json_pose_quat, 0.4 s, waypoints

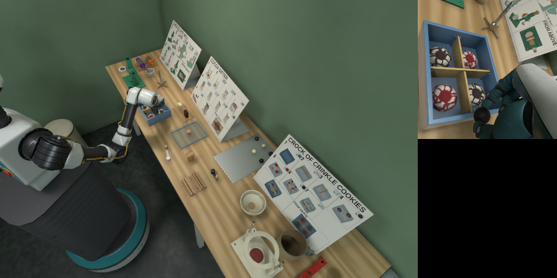R 569 -182 106, 1 0 -100, 90 44 1, 10, tips 15 29 125, 16 63 126, 7 44 67, -10 41 59, -21 41 54. Base. Camera -116 -880 1072, 53 28 -80, 47 -88 0
{"arm": {"position": [0.569, -0.182, 0.106], "rotation": [0.002, 0.531, 0.847, 0.003], "gripper": 0.010, "thumb": [0.015, 0.029, 0.125], "index": [0.016, 0.063, 0.126], "middle": [0.007, 0.044, 0.067], "ring": [-0.010, 0.041, 0.059], "little": [-0.021, 0.041, 0.054]}, "base": [0.000, 0.000, 0.000]}

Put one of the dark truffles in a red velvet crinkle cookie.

{"arm": {"position": [0.573, -0.125, 0.106], "rotation": [-0.001, 0.477, 0.879, 0.002], "gripper": 0.000, "thumb": [0.015, 0.034, 0.123], "index": [0.015, 0.058, 0.124], "middle": [0.006, 0.044, 0.068], "ring": [-0.010, 0.041, 0.060], "little": [-0.021, 0.040, 0.054]}}
